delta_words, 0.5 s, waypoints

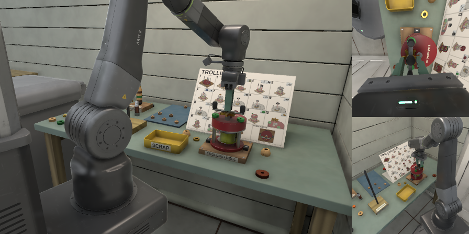R 185 234 794, 0 100 0, 35 0 94, 32. Base. Camera 417, 1 33 94, 100 -2 0

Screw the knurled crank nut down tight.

R down 1 cw 63 close 32 B500500500
